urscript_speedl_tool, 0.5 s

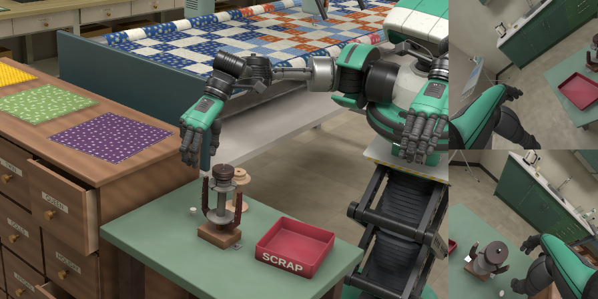R -17 580 1183, 0 100 1, -60 0 -80, 60, tips 15 9 124, 24 84 125, 6 84 125, -10 40 66, -22 39 60. L 420 472 1067, 0 100 0, 56 0 83, 96, tips 15 12 123, 21 -106 124, 4 -106 125, -13 -107 122, -28 -104 102. Base. Camera 780, 2 43 90, 100 -6 0

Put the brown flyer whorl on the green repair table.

speedl(in_tool([0.101, -0.006, -0.013, 0.00, 0.00, 0.00]), a=5) # right
rq_move(122) # right
set_thumb([0.000, 0.012, 0.000]) # right
set_index([0.000, -0.010, 0.000]) # right
set_middle([0.000, -0.010, 0.000]) # right
set_ring([0.000, 0.000, 0.000]) # right
set_little([0.000, 0.000, 0.000]) # right
speedl(in_tool([0.000, 0.000, 0.000, 0.00, 0.00, 0.00]), a=5) # left
rq_move(0) # left
set_thumb([0.000, 0.000, 0.000]) # left
set_index([0.000, 0.000, 0.000]) # left
set_middle([0.000, 0.000, 0.000]) # left
set_ring([0.000, 0.000, 0.000]) # left
set_little([0.000, 0.000, 0.000]) # left
set_base([0.000, 0.000, 0.000])
